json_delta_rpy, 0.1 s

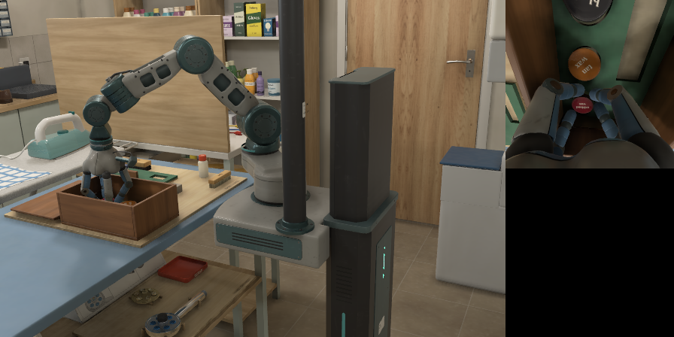R 510 176 48, 8 -5 -100, 64 77 1, 30, tips 0 -26 157, 12 0 158, 0 24 158, -51 0 158. Base. Camera -558 1188 584, 48 -82 -31, -87 -49 -4

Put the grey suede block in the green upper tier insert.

{"arm": {"grip": 0.24, "index": {"index_x": 1.5, "index_y": 0.0, "index_z": 0.1}, "middle": {"middle_x": 0.0, "middle_y": 2.5, "middle_z": 0.8}, "ring": {"ring_x": 1.3, "ring_y": 0.0, "ring_z": 0.0}}}
